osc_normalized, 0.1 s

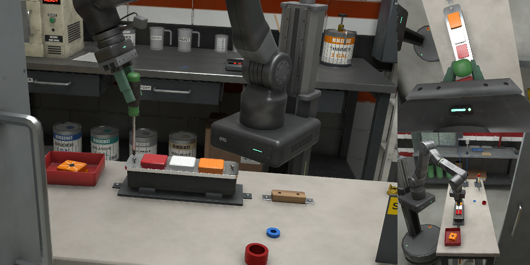R 594 -46 240, -16 37 -92, 92 40 0, 33. Base. Camera 1318 695 546, -75 -56 -36, -62 79 5

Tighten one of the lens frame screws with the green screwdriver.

[0.004, 0.004, 0.000, 0.000, 0.001, 0.284, 0.58, 0.000, 0.000, 0.000]
